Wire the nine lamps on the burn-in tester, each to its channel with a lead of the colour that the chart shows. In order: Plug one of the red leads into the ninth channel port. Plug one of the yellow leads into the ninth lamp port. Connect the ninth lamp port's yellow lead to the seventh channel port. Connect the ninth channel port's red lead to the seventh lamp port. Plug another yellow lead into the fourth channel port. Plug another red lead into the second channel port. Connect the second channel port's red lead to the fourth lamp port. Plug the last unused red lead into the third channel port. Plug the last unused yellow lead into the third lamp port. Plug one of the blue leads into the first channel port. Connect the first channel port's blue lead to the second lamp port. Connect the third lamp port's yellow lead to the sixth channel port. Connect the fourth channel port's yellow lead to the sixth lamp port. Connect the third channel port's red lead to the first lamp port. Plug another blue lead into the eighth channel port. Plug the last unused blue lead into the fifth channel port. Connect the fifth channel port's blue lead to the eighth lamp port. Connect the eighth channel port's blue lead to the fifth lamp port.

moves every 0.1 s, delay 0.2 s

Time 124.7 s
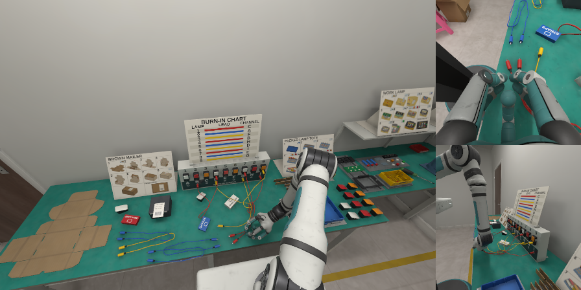C540 R538738343425561474528564572020t500484646i516495647m510513647r512483593l485495647e578599342

R475519493500501500500
R483522495
R492519497
R497515498
R499508499
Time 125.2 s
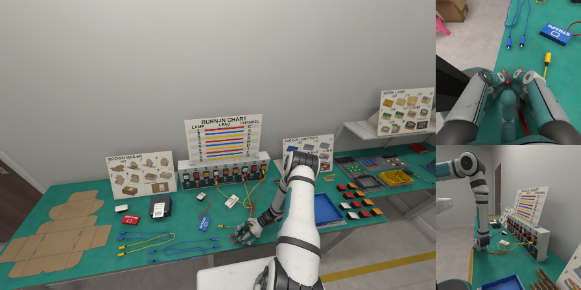C540 R529747341425562475529564571020t500484646i516495647m510513647r512483593l485495647e572607347

Rm500503501
Rm498507502l495504502
Rm497510502l493506502
Rm490497498l505509499
Rm487491492l512509493
Rm488492492l511508493
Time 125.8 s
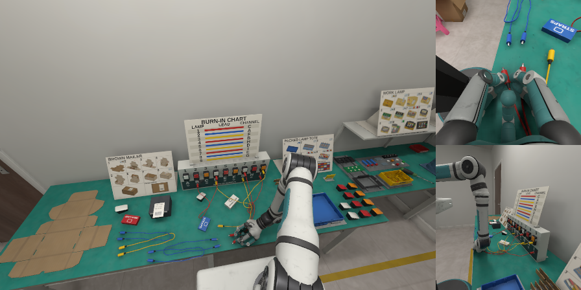C540 R528749341425561475529564571018t500484646i516495647m510510646r512483593l487493646e572609347

Rm493497496l504506496
Rm493499497l502507497
Rm494499497
Rl501506498
hold
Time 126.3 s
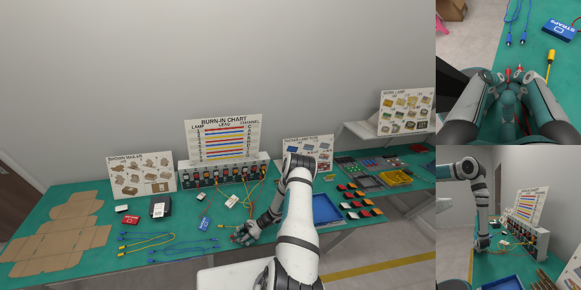C540 R528749341425562475529564571014t500484646i516495647m505507643r512483593l491496644e572609347

hold
hold
Rm492488490l513506490
hold
Rm492489491l513506491
